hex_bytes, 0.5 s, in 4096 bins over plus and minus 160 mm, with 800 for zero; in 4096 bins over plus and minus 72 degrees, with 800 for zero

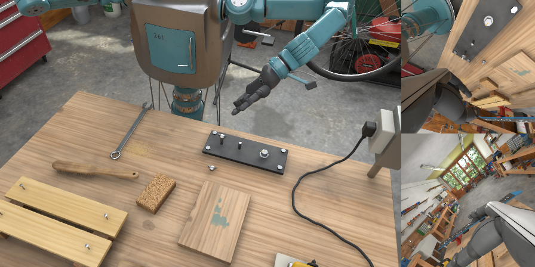R -227 270 730, 77 14 -63, -64 10 -76, 96, tips 15 -12 123, 21 106 124, 4 106 125. L 103 533 578, -66 10 -75, 39 -81 -45, 15, tips 15 -26 124, 15 -67 125, 6 -44 74. Camera 1609, 0 74 68, 100 0 0

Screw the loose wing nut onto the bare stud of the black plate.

8008008008008008000008008008008008008008008008008C66049286D69B13C6D72800800800800800800800800800
